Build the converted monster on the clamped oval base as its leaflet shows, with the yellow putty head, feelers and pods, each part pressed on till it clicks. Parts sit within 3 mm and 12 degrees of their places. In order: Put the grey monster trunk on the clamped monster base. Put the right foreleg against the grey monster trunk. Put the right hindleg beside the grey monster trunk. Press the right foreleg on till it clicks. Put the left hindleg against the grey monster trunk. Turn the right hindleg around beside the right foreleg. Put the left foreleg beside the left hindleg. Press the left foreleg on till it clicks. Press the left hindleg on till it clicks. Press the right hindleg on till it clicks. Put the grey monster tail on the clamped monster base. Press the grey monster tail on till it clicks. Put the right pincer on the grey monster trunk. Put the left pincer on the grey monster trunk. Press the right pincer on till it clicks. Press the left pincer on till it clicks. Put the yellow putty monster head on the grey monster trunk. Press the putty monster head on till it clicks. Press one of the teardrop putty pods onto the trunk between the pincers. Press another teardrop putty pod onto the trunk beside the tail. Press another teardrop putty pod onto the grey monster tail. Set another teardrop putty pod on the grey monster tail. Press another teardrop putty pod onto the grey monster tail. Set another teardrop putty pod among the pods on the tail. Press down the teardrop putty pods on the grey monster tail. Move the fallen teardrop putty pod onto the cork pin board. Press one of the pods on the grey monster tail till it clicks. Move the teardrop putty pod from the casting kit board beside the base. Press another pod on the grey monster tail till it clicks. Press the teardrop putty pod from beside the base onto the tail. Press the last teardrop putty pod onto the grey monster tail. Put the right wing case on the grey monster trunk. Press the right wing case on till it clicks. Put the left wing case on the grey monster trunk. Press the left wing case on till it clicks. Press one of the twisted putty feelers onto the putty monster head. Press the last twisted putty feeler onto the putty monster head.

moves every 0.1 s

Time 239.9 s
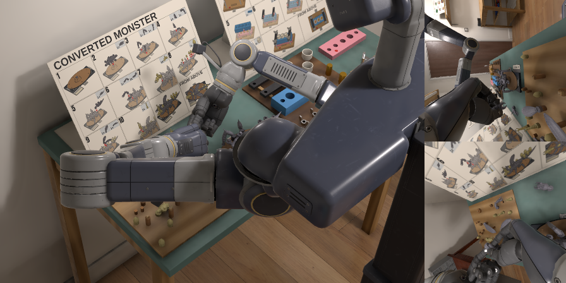C547 R490803537460512409468591526000t515538624i516559625m507543571r490540563l479539557e589789544 L491806533493564577401506487001t515466625i516444626m506456567r490459560l479460555e453723435

Ri500495499m500500497l500501498
hold
Rm500500497r500501498l500501498
hold
Lt500496499i501504499
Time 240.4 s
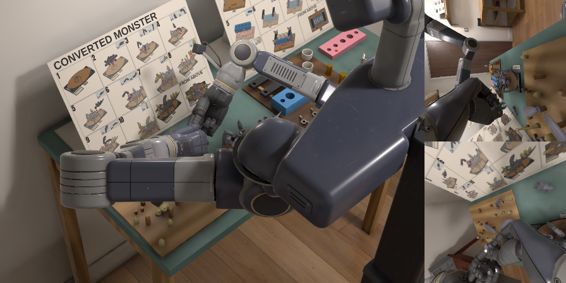C547 R490803537460512409468591526000t515538624i516558625m507544567r490541560l479541554e589789544 L491806533494564577401506487001t515466625i516444626m506456567r490459560l479460555e453723435

Lt501500500i500501500
Lt500502500i500498500
Lt500503500i500498500
Lt500504500i500496500
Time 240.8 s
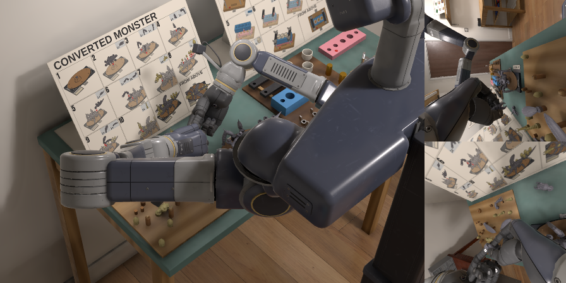C547 R490803537460512409468591526000t515538624i516558625m507544566r490541559l479541553e589789544 L491806533494564577401506487005t515468625i516442626m506456567r490459560l479460555e453723435

Lt500506499i499492499m500500502r500500501l500500501
Lt500502499i499494499r500501503l500500502
Lt500500499i499497499m500500502r500501504
Lt500498500m500500502r500501503l500500502
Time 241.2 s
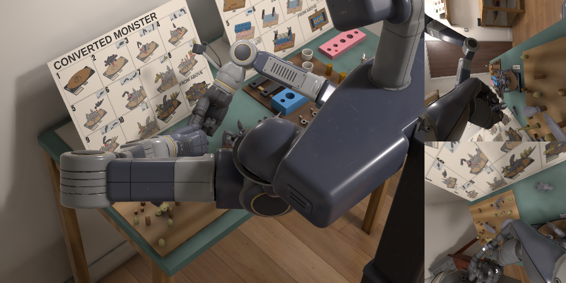C547 R490803537460512409468591526000t515538624i516558626m507544566r490541559l479541553e589789544 L491806533494564577401506487011t515472625i515436625m506456569r490459562l478460556e453723435

Lm500500502r500500502
Lt500499500m500500502r500500502l500500502
Lm500500502
Lm500500502l501501502e500503499
Lm500500502e500511493
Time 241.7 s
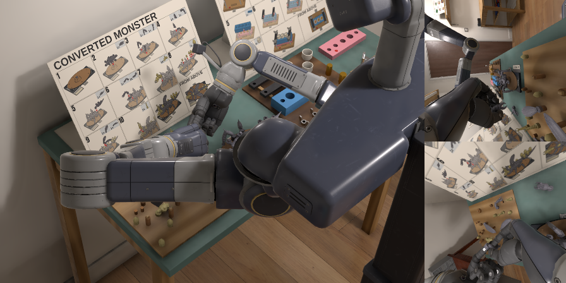C547 R490803537460512409468591526000t515538624i516558626m507544566r490541559l479541553e589789544 L491806533494564577401506487009t515470625i515436625m507456572r491460566l478460559e453723435

Re499500501 Le501517488
Lm500500501e502520487
Re501498503 Le502519487
Le503520488
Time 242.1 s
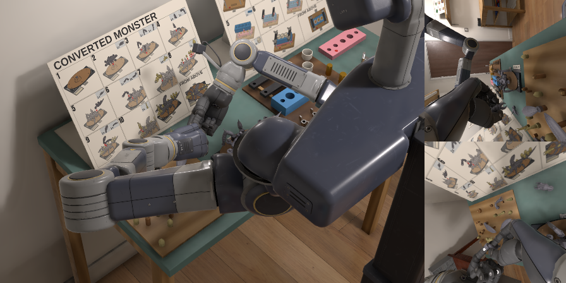C547 R490803537460512409468591526000t515538624i516558626m507544566r490541559l479541553e590789544 L491806532493563577401506487009t515470625i515436625m507456574r491460566l479461560e454731429

Le504522488
Le505521489
Le506522489
L502499499e507523489
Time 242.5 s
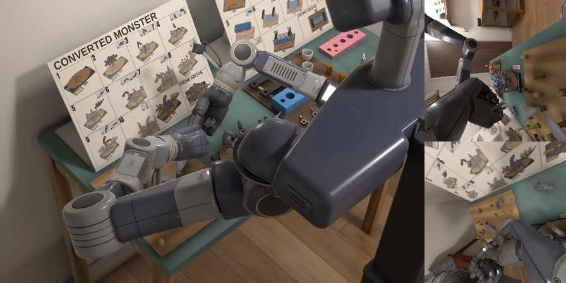C547 R490803537460512409468591526000t515538624i516558626m507544566r490541559l479541553e590789544 L491806533494563577401506487009t515470625i515436625m507456574r491460566l479461560e456740423

Le509526490
Rt502505498r500501499 Le511528491
L501500500e513530492
Le515532493
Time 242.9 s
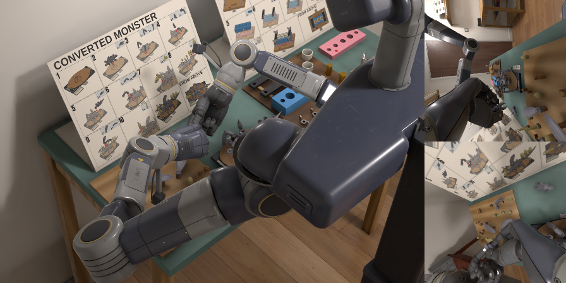C547 R490803537460512409468591526000t516538624i516558626m507544566r490541559l479541553e590789544 L491806533494563577401506487009t515470625i515436625m507456574r491460566l479461560e461752419

Le517533494
Le520534496
Le522534498
Le525534501
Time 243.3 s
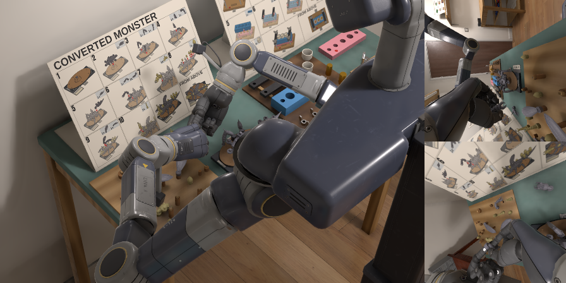C547 R490803537460512409468591526000t516538624i516558626m507544566r490542559l479541553e590789544 L491806532494563577401506487009t515470625i515436625m507456574r491460566l479461560e470767416

Le527535504
L501499500e529534507
Le530532510
Rt500505499i501495498 Le531529513
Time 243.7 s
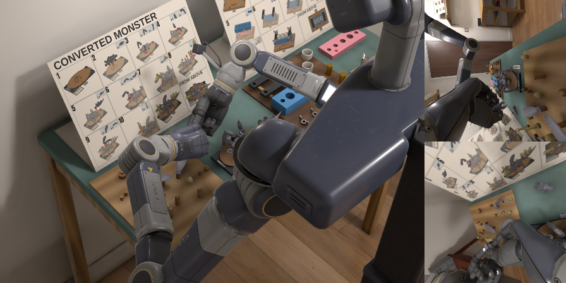C547 R490803537460512409468591526000t516538624i516558626m507544566r490542559l479541553e590789544 L491806533494563577401506487009t515470625i515436625m507456574r491460566l479461560e483782418

Le531526516
Le531523518
Le529519519
L501498498e519512512
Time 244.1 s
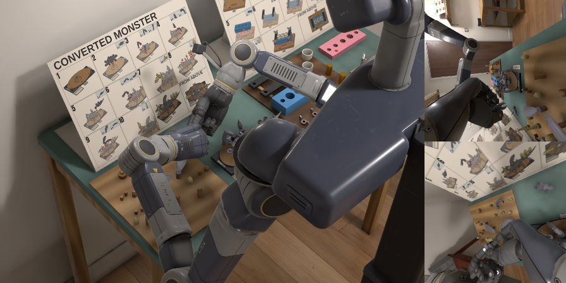C547 R490803537460512409468591526000t516538624i516558625m507544566r490542559l479541553e590789544 L491806533494563577401506487009t515470625i515436625m507456574r491460566l479461560e497792425

L501496495e508504503
L501491489e504501497
L502486483
L502484480498499498500
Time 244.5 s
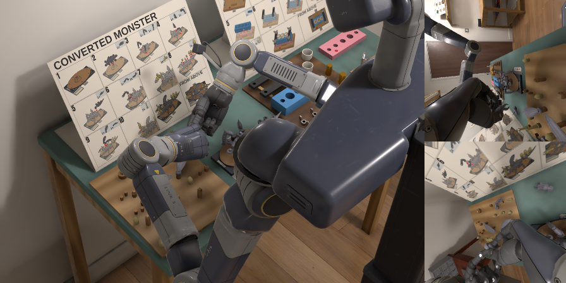C547 R490803537460512409468591526000t516538624i516558625m507544566r490542559l479541553e590789544 L491802528493563577401506487009t515470625i515436625m507456574r491460566l479461560e501794425

L502485480496497496500
L499491485491492491500
R501499500500500501500 L496499491486487486500
R501495500502500503500 L493503494483484484500
